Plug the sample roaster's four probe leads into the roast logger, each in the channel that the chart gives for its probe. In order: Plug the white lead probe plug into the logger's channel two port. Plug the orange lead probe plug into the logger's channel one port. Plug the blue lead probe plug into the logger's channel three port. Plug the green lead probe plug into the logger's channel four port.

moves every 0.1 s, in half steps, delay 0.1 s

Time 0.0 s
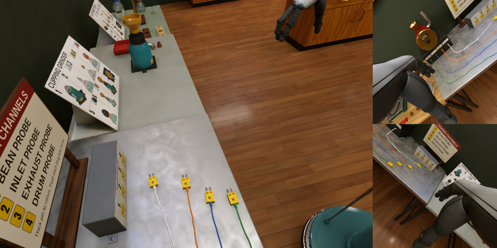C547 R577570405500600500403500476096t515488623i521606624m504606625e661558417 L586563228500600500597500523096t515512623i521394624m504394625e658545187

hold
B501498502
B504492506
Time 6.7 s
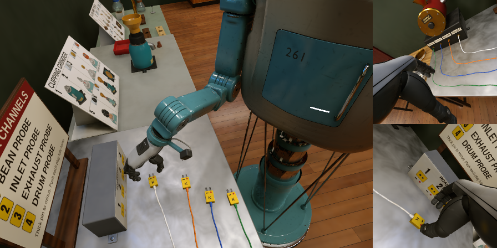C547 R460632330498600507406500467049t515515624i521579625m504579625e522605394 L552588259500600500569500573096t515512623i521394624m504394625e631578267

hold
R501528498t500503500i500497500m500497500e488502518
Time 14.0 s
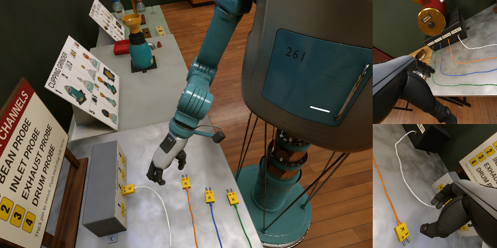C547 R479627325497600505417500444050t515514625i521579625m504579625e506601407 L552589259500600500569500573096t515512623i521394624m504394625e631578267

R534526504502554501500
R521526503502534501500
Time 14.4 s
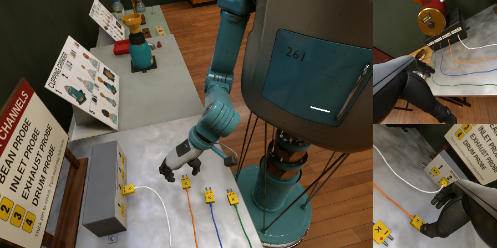C547 R486632326499600507402500481050t515514625i521579625m504579625e518605398 L552589259500600500569500573096t515512623i521394624m504394625e631578267

hold
hold
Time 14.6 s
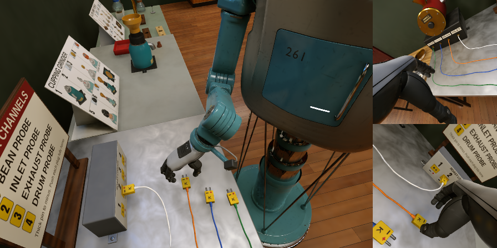C547 R487632327500600507401501483050t515514625i521579625m504579625e518605398 L552589259500600500569500573096t515512623i521394624m504394625e631578267

R501526504501498502500t500507500i500495500m500495500
R502550506501496502500
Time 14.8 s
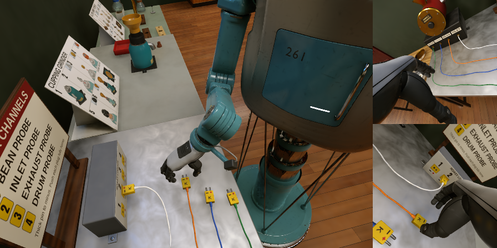C547 R487633326499600507401501483050t515515625i521579625m504579625e518605398 L552589259500600500569500573096t515512623i521394624m504394625e631578267

R502558506i500495500m500495500
R501548502t500505500i500495500m500495500
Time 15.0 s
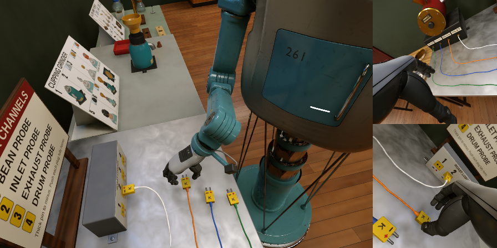C547 R487639327499600508402500482040t515520625i521575625m504575625e519605400 L552589259500600500569500573096t515512623i521394624m504394625e631578267

R500536500t500504500i500495500m500495500
R500524500t500504500i500495500m500495500
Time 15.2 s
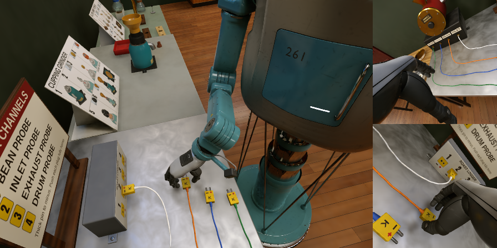C547 R487644328499600508402500481035t515522625i521572625m504573626e520605401 L552589259500600500569500573096t515512623i521394624m504394625e631578267

R500512500t500504500i500495500m500495500
R500506500t500505500i500495500m500495500
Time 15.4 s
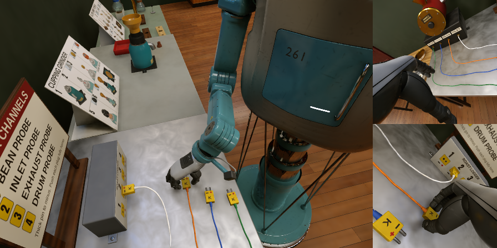C547 R487646327499600508402500481030t515524625i521569625m504570625e520605401 L552589259500600500569500573096t515512623i521394624m504394625e631578267

Rt500505500i500495500m500495500
Rt500505500i500494500m500495500
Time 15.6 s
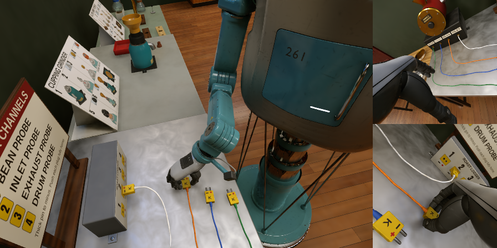C547 R487646327498600507402500481025t516527625i521567626m504566626e520605401 L552589259500600500569500573096t515512623i521394624m504394625e631578267

R502500499500500500500t499500500i500494500m500497500
R502496499t500506498i500496499m500498499
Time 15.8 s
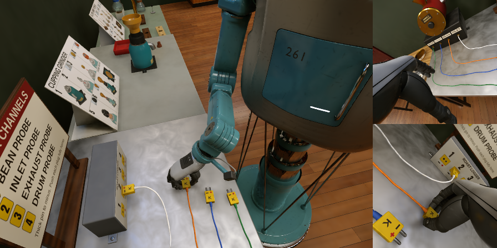C547 R487646327498600507402500481022t516528625i521565626m504565626e520605401 L552589259500600500569500573096t515512623i521394624m504394625e631578267

R498476499t501518494i500490496m500495497
R492452494500496500500t503529489i499485494m500492496
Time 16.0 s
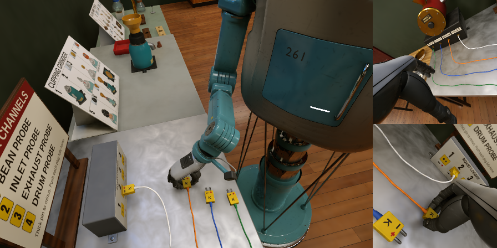C547 R487645327498600507402500481022t515527625i521564626m504564626e521605401 L552589259500600500569500573096t515512623i521394624m504394625e631578267

R481436482500474500500t503529489i499483493m500491496e460492496
R468436473500450500500i499482493m500490496e436486507
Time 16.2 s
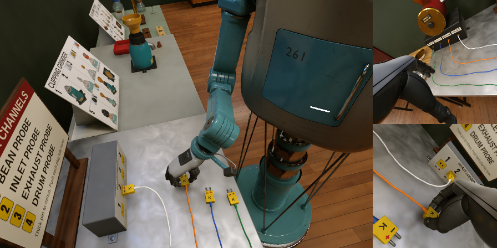C547 R486639326498600507402500478019t515530624i521564625m504564625e520605401 L552589259500600500569500573096t515512623i521394624m504394625e631578267

R463452470500434500500e428480517
R466468472500428500500e427476523
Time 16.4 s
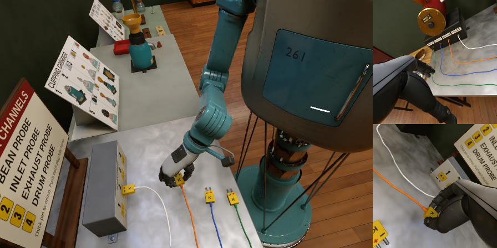C547 R482633323496600507409500458019t515530624i521564625m504564625e513604401 L552589259500600500569500573096t515512623i521394624m504394625e631578267

R466482474500426500500e427472527
R466488474499426498500e426466526
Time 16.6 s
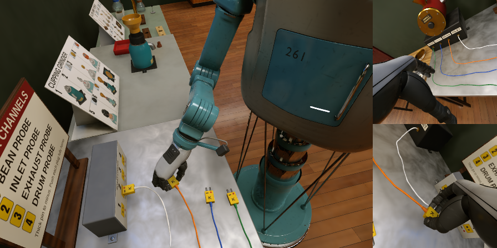C547 R478630320495600506424500436019t515530624i521564625m504564625e506601404 L552589259500600500569500573096t515512623i521394624m504394625e631578267

R464496474499426498500
R464500474499426498500
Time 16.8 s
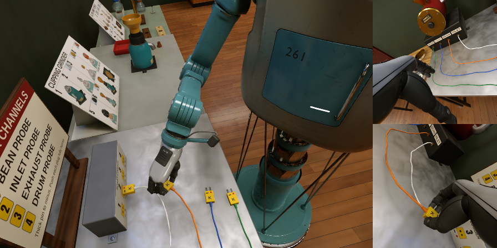C547 R475629318493600505444500417019t515530624i521564625m504564625e498598406 L552589259500600500569500573096t515512623i521394624m504394625e631578267

R462504473499426498500
R457510472498426499500
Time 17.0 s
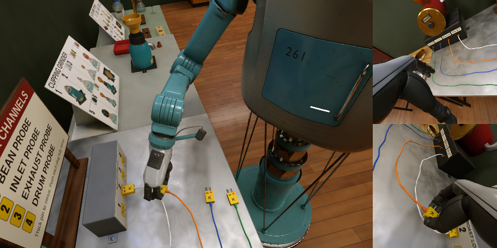C547 R471629315493600503468501405019t515530624i521564625m504564625e491594408 L552589259500600500569500573096t515512623i521394624m504394625e631578267

R451518471498428499500
R447524471499434498500
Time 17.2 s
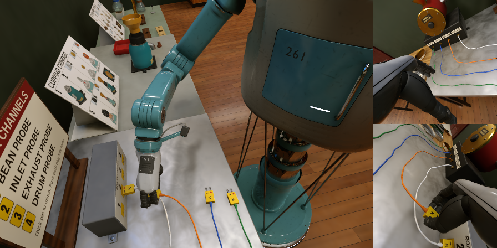C547 R466631312492600501494500400019t515530624i521564625m504564625e484589407 L552589259500600500569500573096t515512623i521394624m504394625e631578267

R448528474498456499500
R460528482498478499500
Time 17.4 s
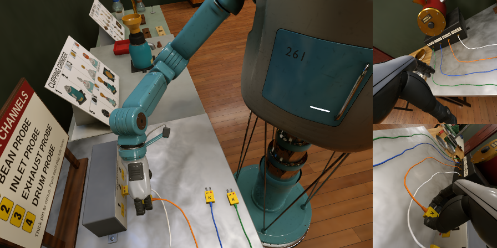C547 R460633309493600499516500401019t515530624i521564625m504564625e479584402 L552589259500600500569500573096t515512623i521394624m504394625e631578267

R479518491
R493506498
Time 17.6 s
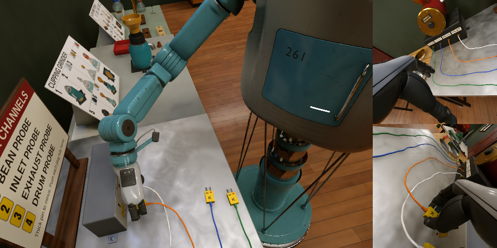C547 R457636307494600498522500402019t515530624i521564625m504564625e478582398 L552589259500600500569500573096t515512623i521394624m504394625e631578267

hold
hold
hold
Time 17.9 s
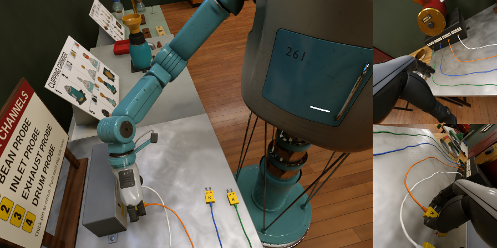C547 R456637307493600498522499402019t515530624i521564625m504564625e478582397 L552589259500600500569500573096t515512623i521394624m504394625e631578267

R490502501501500502500
R482502503
R479500499
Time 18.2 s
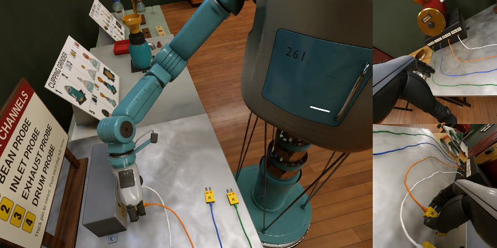C547 R456637307493600498522500402019t515530624i521564625m504564625e478582397 L552589259500600500569500573096t515512623i521394624m504394625e631578267

R481500497500498500500
R482500494500496500500
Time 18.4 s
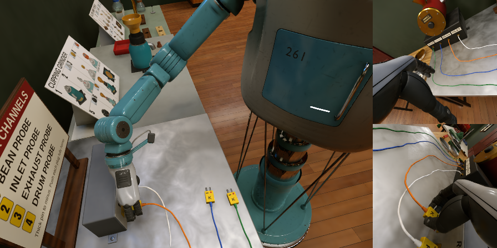C547 R453637308493600498522500402019t515530624i521564625m504564625e478581396 L552589259500600500569500573096t515512623i521394624m504394625e631578267

R479500497500494500500
R475500498500490500500
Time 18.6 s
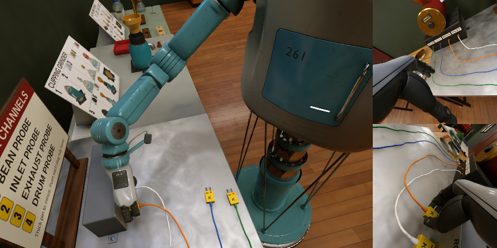C547 R452637307493600498523500403019t516530624i522564625m504564625e478581394 L552589259500600500569500573096t515512623i521394624m504394625e631578267

R475500498501488502500
R475498498499488502500
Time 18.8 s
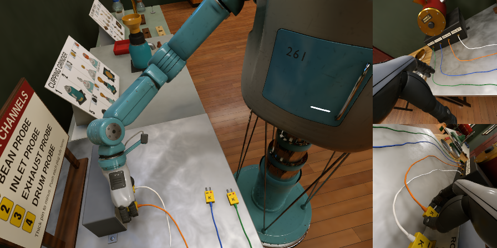C547 R451637307494600498527500404019t517530624i522564625m504564625e477580392 L553589259500600500569500573096t515512623i521394624m504394625e631578267

R475498500499488502500
R477500500499488502500t497526490i498480493
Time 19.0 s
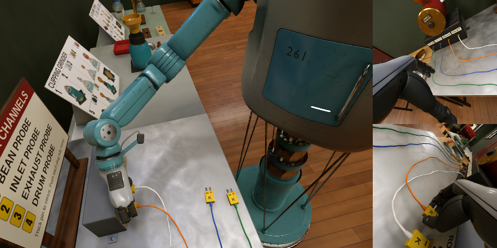C547 R450637306494600498532500405019t520531624i522565625m504563625e477579390 L553589259500600500569500573096t515512623i521394624m504394625e631578267

R482500501501492502500
R485500500501508502500
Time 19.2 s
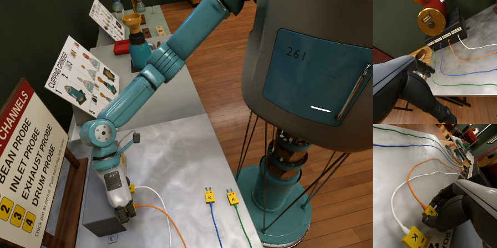C547 R449637306494600497536499407018t520531624i522565625m504563625e477578389 L553589259500600500569500573096t515512623i521394624m504394625e631578267

R489500499501522502500
R496500499499524502500t495525490
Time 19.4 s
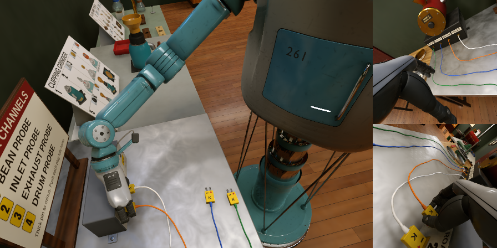C547 R449637306494600497536500407018t520531624i521565626m504563625e477578388 L553589259500600500569500573096t515512623i521394624m504394625e631578267

R504500501499520502500
R502500501501514502500
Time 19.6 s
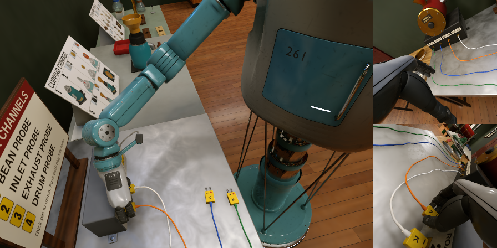C547 R449637306494600498528499404019t518530624i521564625m504564625e477579391 L552589259500600500569500573096t515512623i521394624m504394625e631578267

R500500500
hold
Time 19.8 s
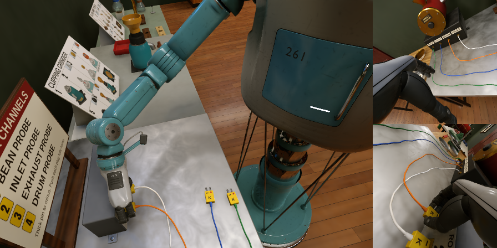C547 R449637306493600498522500403019t516530624i521564625m504564625e477580393 L552589259500600500569500573096t515512623i521394624m504394625e631578267

hold
Rt500520493i499486495m501492497
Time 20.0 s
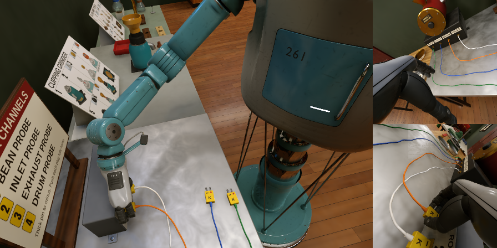C547 R450637306493600498522500402019t516530624i521564625m504564625e477580393 L552589259500600500569500573096t515512623i521394624m504394625e631578267

R496500499t500507498i500495498m500497499
R496498499t500499500i500501500m500501500
R498494501t500499500
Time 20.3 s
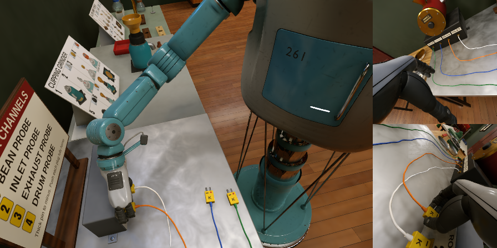C547 R449637306493600498522500402020t516529624i521564625m504564625e477580393 L552589259500600500569500573096t515512623i521394624m504394625e631578267

R511476503t499499500i500502500m500502500
R529460507500502500500t499498500i500502500m500502500
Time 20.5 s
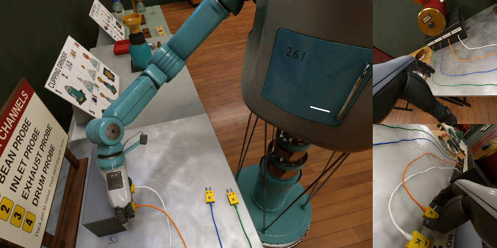C547 R449636306493600498522500402023t516528624i521566626m504566625e477580393 L552589259500600500569500573096t515512623i521394624m504394625e631578267

R559454511500516500500t500495500i500506500m500506500
R582460514500532500500t500489500i500511500m500511500
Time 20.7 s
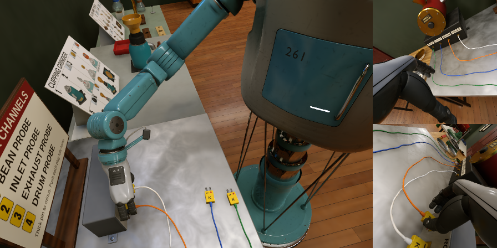C547 R453631307492600498520500402025t515527624i521567625m504567625e476580396 L552589259500600500569500573096t515512623i521394624m504394625e631578267

R590472514500548500500t500488500i500512500m500511500
R582484514502558499500
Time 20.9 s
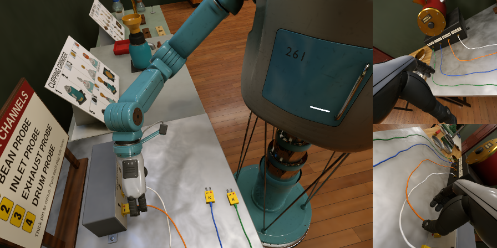C547 R462627309492600499506500400038t515521624i521573625m504574625e477582401 L552589259500600500569500573096t515512623i521394624m504394625e631578267

R575492509499564498500i500504500
R568496509499566498500
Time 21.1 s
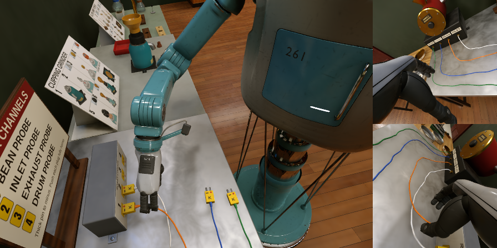C547 R471626310492600502484500401048t515515624i521579625m504578625e481586404 L552589259500600500569500573096t515512623i521394624m504394625e631578267

R564498508500568500500
R560502509500568500500
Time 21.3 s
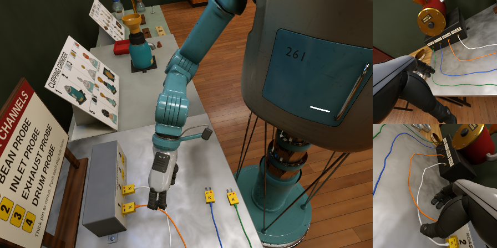C547 R478625311493600503461500408050t515514624i521579625m504579625e487591404 L552589259500600500569500573096t515512623i521394624m504394625e631578267

R558504510500568500500
R558508508502568499500
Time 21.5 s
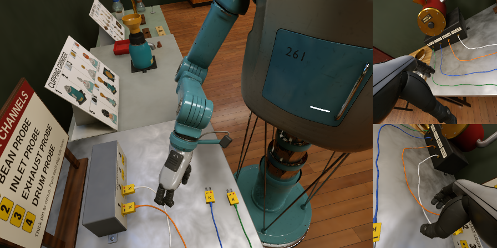C547 R484625312494600504439500421050t515514624i521579625m504579625e494596401 L552589259500600500569500573096t515512623i521394624m504394625e631578267

R558510508502568501500
R556514508502568501500
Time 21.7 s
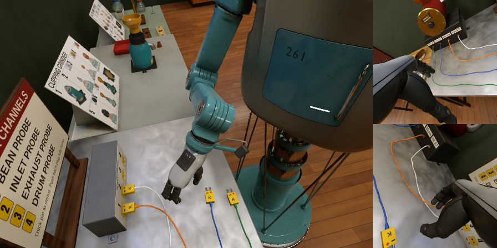C547 R491626313496600505421500438050t515514624i521579625m504579625e503599396 L552589259500600500569500573096t515512623i521394624m504394625e631578267

R556518508502568501500
R553522507502564499500
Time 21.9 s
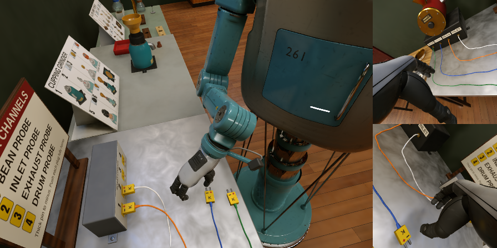C547 R496628314497600506409500460050t515514624i521579625m504579625e511602391 L552589259500600500569500573096t515512623i521394624m504394625e631578267

R541524506502550499500e549500466
R524522504502532501500e519498478
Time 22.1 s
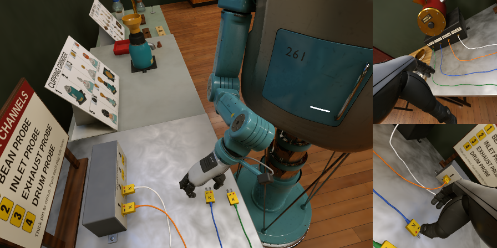C547 R502630314499600507402501481050t515514624i521579625m504579625e519602387 L552589259500600500569500573096t515512623i521394624m504394625e631578267

R511514501501514502500e503498489
R504506499500504500500
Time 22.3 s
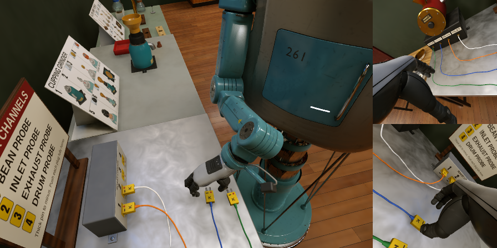C547 R504632315499600508400500491050t515514624i521579625m504579625e522602384 L552589259500600500569500573096t515512623i521394624m504394625e631578267

hold
hold
R501526504499498498500t500504500i500497500m501497500
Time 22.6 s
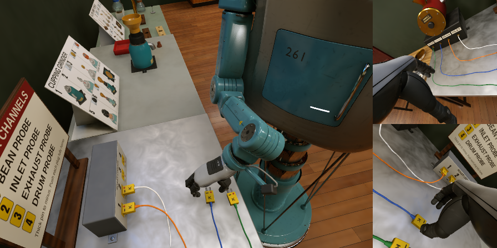C547 R504632314499600508400500492050t515514624i521579625m504579625e522602384 L552589259500600500569500573096t515512623i521394624m504394625e631578267

R502552508499496498500t500506500i500495500m501495500
R500558508i500495500
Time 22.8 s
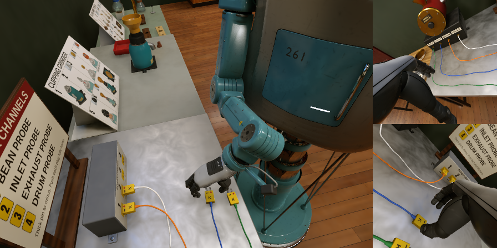C547 R504634315500600507400500491049t515515624i521579625m504578625e522602385 L552589259500600500569500573096t515512623i521394624m504394625e631578267

R499550504t500504500i500495500m500495500
R501536502t500504500i500495500m500495500
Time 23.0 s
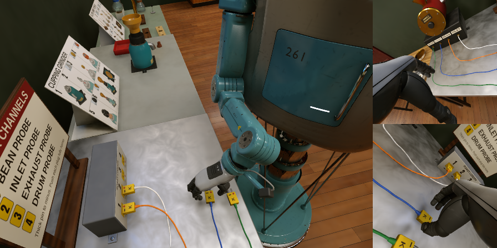C547 R504640315500600508401501490041t515519624i521575625m504575625e523603387 L552589259500600500569500573096t515512623i521394624m504394625e631578267

R500524500i500495500m500495500
R500512500t500503500i500495500m500495500
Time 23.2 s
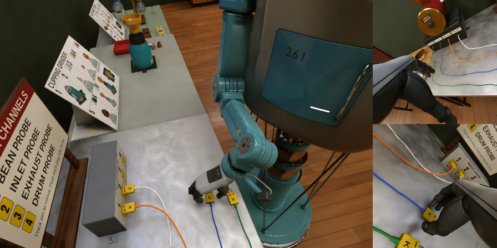C547 R504645316500600508401501490037t515521624i521572625m504572625e523604388 L552589259500600500569500573096t515512623i521394624m504394625e631578267

R500506500t500503500i500495500m500495500
Rt500504500i500495500m500495500
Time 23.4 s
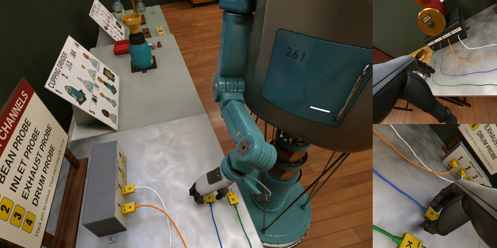C547 R504646316500600507401501490032t516523624i521570625m504569625e524604388 L552589259500600500569500573096t515512623i521394624m504394625e631578267

Ri500494500m500495500
Rt499504500i500494500m500495500
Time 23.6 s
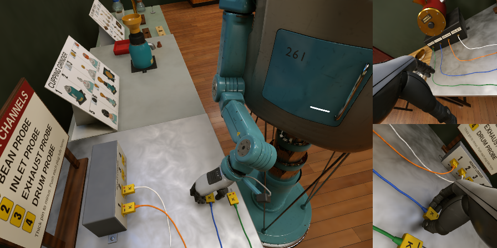C547 R504646316500600507401500490027t516524624i521567626m504566625e524604388 L552589259500600500569500573096t515512623i521394624m504394625e631578267

R501498502t499504500i500494500m500495500
R495478503t500499500i500493500m499500500
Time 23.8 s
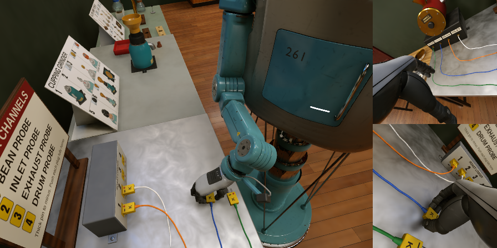C547 R504646316500600507401500490023t516526624i521564626m504564626e524604388 L552589259500600500569500573096t515512623i521394624m504394625e631578267

R485454506500496500500t501506499i500496499m500498499
R464440513500478500500t502518495i499490496m500495497e452498523
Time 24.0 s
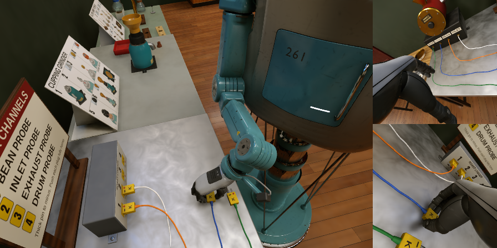C547 R504645316500600507401501490022t515525625i521562626m504562626e523604388 L552589259500600500569500573096t515512623i521394624m504394625e631578267

R444440523500458500500t503529490i499485493m500491496
R435452529500444500500t503529489i499483493m500491496
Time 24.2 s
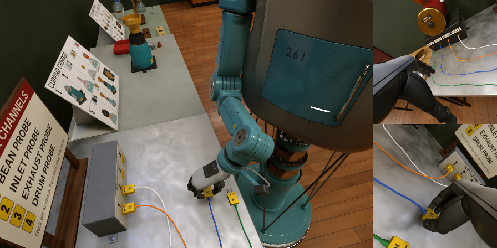C547 R501638317499600507401501483021t515526624i521562626m504562625e519604390 L552589259500600500569500573096t515512623i521394624m504394625e631578267

R437468527500436500500t503529489i499482492m500490496
R441480526500434500500t503528490i499481493m501490496
